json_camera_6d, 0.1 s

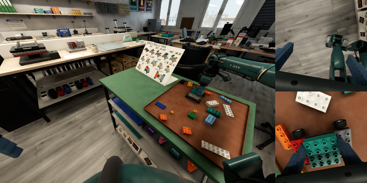R 417 -2 611, 1 80 60, -73 43 -54, 62. L -376 167 230, 0 78 63, 97 -14 17, 110. Base. Head -13 38. Camera 1297, 0 -79 -61
{"right": {"position": [0.417, -0.002, 0.611], "rotation": [0.689, 0.431, -0.583, -0.725, 0.425, -0.542], "gripper": 0.062}, "left": {"position": [-0.376, 0.167, 0.230], "rotation": [-0.225, -0.610, 0.760, 0.974, -0.142, 0.174], "gripper": 0.110}, "base": [0.000, 0.000, 0.000], "head": [-0.219, 0.666]}

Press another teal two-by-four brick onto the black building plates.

{"right": {"position": [0.417, 0.012, 0.622], "rotation": [0.689, 0.420, -0.591, -0.725, 0.415, -0.550], "gripper": 0.052}, "left": {"position": [-0.375, 0.164, 0.233], "rotation": [-0.225, -0.607, 0.762, 0.974, -0.140, 0.176], "gripper": 0.110}, "base": [0.000, 0.000, 0.000], "head": [-0.219, 0.666]}
